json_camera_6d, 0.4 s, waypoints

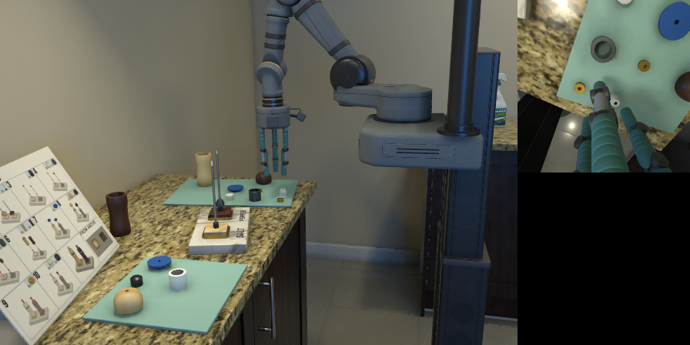R 51 -8 1555, 4 96 27, -83 -11 54, 45. Base. Camera 512, -4 -96 -27
{"arm": {"position": [0.051, -0.008, 1.555], "rotation": [-0.554, 0.246, -0.795, -0.831, -0.113, 0.544], "gripper": 0.045}, "base": [0.000, 0.000, 0.000]}

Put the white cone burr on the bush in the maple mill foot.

{"arm": {"position": [0.074, 0.024, 1.598], "rotation": [-0.619, 0.233, -0.750, -0.785, -0.138, 0.604], "gripper": 0.045}, "base": [0.000, 0.000, 0.000]}
